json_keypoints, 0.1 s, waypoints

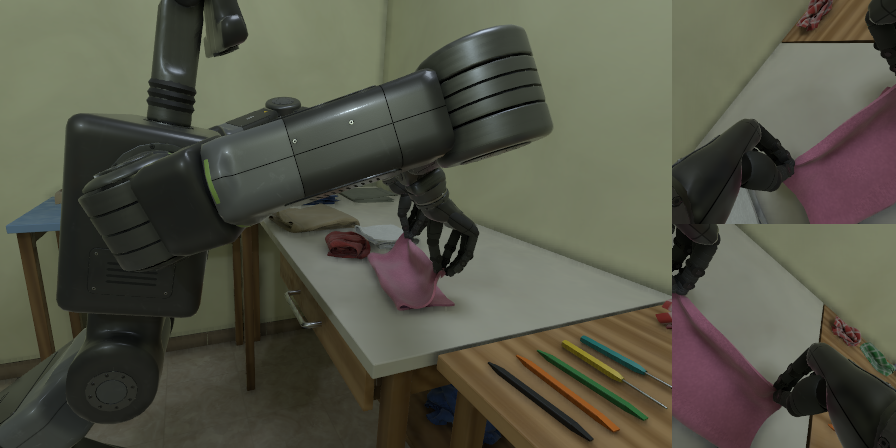R 524 -41 880, -7 -1 -100, 100 3 -7, 0, tips 15 38 125, 21 50 126, 5 53 126, -13 47 121, -28 49 110. L 558 166 881, -7 2 -100, -97 25 8, 0, tips 15 -42 124, 21 -48 125, 4 -53 126, -12 -47 121, -28 -49 109. Base. Camera 136 -632 1139, 27 93 -26, 96 -27 4
{"right": {"points": [532.8, -39.1, 1000.2, 513.9, -40.8, 881.2, 533.9, -40.3, 879.8], "thumb": [14.9, 38.1, 124.8], "index": [20.8, 50.0, 125.5], "middle": [4.7, 52.5, 126.1], "ring": [-12.6, 47.2, 121.2], "little": [-27.8, 48.7, 109.7]}, "left": {"points": [567.0, 162.7, 1001.1, 548.8, 168.1, 882.2, 568.1, 163.1, 880.7], "thumb": [15.3, -41.6, 124.0], "index": [21.0, -48.5, 124.9], "middle": [4.2, -52.8, 126.2], "ring": [-12.3, -46.7, 121.4], "little": [-27.9, -48.8, 109.2]}, "base": [0.0, 0.0, 0.000]}

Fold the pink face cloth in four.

{"right": {"points": [513.9, -36.9, 1013.5, 497.3, -38.1, 894.3, 517.3, -37.6, 893.2], "thumb": [19.8, 72.6, 107.5], "index": [19.3, 31.3, 116.7], "middle": [5.2, 42.3, 120.7], "ring": [-12.6, 47.0, 121.1], "little": [-27.7, 48.6, 109.7]}, "left": {"points": [546.0, 165.8, 1014.8, 532.1, 170.1, 895.3, 551.4, 165.1, 894.5], "thumb": [18.9, -72.0, 108.1], "index": [19.2, -33.0, 116.9], "middle": [4.7, -41.4, 120.8], "ring": [-12.3, -47.8, 121.6], "little": [-27.8, -49.5, 109.2]}, "base": [0.2, -0.1, 0.000]}
